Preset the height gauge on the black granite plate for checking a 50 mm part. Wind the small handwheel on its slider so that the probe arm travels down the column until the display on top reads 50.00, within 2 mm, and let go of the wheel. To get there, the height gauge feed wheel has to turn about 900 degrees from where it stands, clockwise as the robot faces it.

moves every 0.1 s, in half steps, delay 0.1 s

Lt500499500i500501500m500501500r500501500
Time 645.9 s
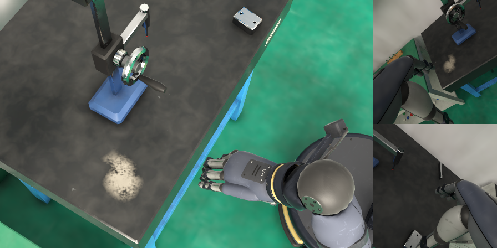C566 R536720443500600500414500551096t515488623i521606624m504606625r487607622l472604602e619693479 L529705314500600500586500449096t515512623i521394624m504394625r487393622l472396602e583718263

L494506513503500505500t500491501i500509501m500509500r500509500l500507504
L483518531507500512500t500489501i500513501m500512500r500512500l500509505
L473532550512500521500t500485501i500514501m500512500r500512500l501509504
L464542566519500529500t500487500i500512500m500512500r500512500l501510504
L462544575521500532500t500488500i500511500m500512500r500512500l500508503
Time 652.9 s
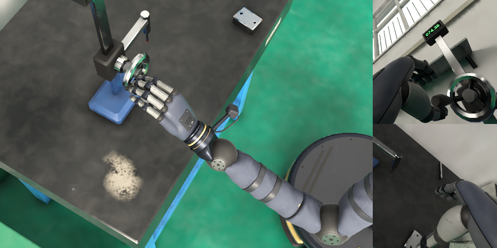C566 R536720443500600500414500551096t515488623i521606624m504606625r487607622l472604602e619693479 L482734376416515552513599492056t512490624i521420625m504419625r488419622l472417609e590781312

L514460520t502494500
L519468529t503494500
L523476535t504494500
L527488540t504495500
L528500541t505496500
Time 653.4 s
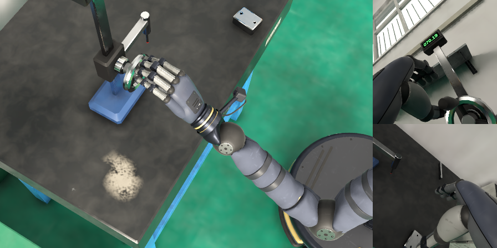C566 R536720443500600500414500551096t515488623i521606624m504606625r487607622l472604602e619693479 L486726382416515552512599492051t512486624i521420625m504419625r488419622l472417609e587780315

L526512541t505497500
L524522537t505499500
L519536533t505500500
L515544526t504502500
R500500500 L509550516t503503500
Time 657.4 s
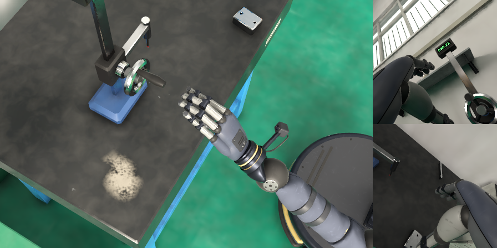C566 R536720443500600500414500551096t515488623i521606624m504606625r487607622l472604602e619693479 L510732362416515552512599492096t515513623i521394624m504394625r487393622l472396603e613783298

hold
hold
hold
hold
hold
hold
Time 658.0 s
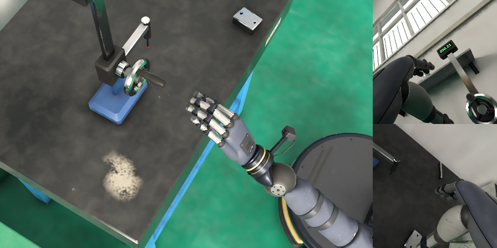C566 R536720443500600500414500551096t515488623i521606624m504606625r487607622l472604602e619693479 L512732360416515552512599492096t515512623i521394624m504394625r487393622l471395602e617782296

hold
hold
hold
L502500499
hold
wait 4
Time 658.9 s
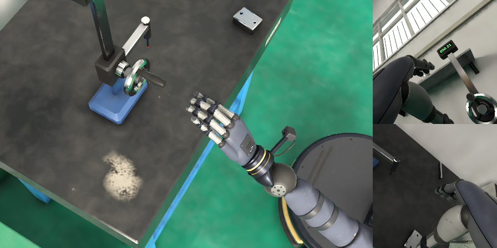C566 R536720443500600500414500551096t515488623i521606624m504606625r487607622l472604602e619693479 L513732360416515552512599492096t515512623i521394624m504394625r487393622l471395602e617782296

hold
hold
hold
hold
hold
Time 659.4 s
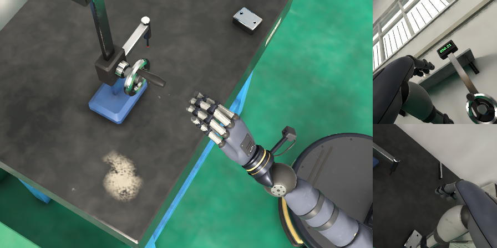C566 R536720443500600500414500551096t515488623i521606624m504606625r487607622l472604602e619693479 L513732360416515552512599492096t515512623i521394624m504394625r487393622l471395602e617782296

done
